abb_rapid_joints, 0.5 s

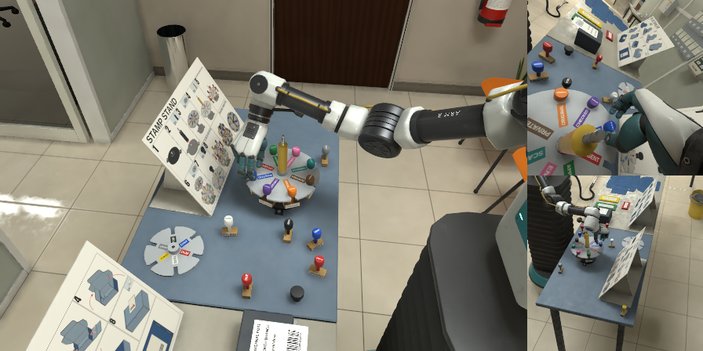R joints 39 32 60 62 -96 -79, 517 -398 139, 0 0 -100, 35 94 1, 34, tips 15 22 124, 24 70 125, 6 71 125, -10 41 59, -22 40 54. Torso joints 445. Base. Camera 371 357 888, 11 -70 -71, -99 -14 -1
MoveAbsJ [38.8,31.6,59.8,61.9,-96.4,-79.0], vmax, fine, tool0;
g_MoveTo 33.8;
Set_thumb [15.4,21.7,123.6];
Set_index [24.3,70.3,125.0];
Set_middle [5.6,70.5,124.8];
Set_ring [-10.1,41.2,59.4];
Set_little [-21.8,39.7,53.7];
Set_torso [444.9];
Set_base [0.0,0.0,0.0];

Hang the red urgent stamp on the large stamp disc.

MoveAbsJ [18.0,35.8,98.0,72.7,-98.7,-60.8], vmax, fine, tool0;
g_MoveTo 34.4;
Set_thumb [15.5,22.3,124.4];
Set_index [23.3,71.3,125.0];
Set_middle [6.6,71.5,124.8];
Set_ring [-10.1,40.0,65.8];
Set_little [-21.8,40.7,57.7];
